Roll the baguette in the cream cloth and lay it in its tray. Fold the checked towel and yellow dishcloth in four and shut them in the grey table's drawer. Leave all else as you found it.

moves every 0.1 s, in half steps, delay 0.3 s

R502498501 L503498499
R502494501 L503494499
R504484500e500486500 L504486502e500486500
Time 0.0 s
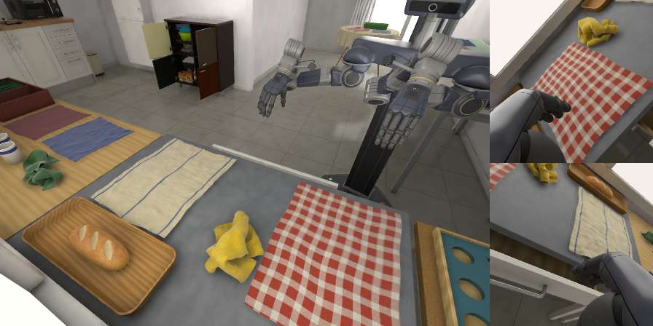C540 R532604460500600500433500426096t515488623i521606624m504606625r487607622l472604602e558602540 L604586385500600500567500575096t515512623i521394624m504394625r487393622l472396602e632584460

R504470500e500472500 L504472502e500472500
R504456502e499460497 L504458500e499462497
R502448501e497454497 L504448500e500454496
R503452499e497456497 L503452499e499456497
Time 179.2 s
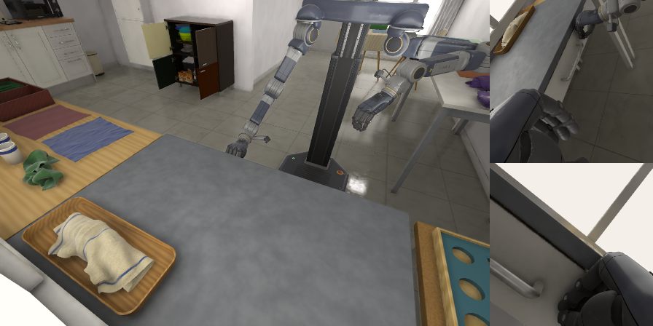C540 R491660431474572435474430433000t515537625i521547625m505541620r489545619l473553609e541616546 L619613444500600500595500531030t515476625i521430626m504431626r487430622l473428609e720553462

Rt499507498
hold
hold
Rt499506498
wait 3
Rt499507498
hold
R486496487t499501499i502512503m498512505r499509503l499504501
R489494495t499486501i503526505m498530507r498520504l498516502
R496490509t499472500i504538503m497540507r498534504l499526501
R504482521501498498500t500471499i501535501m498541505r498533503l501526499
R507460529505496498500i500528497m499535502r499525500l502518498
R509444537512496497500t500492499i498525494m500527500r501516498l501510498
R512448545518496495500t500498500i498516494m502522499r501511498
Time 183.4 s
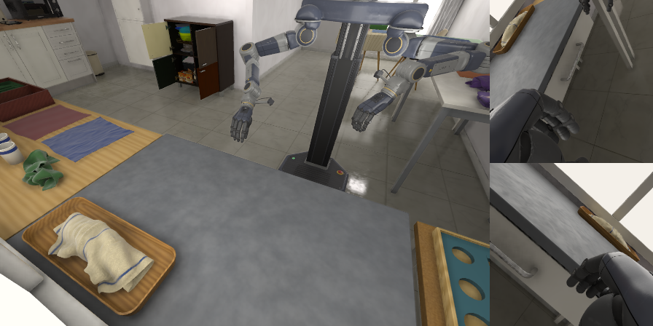C540 R499640460489593465473463411061t515509624i521585626m504585625r488585622l473587609e507580577 L618613444500600500595500531030t515476625i521430626m504431626r487430622l473428609e720553462

done
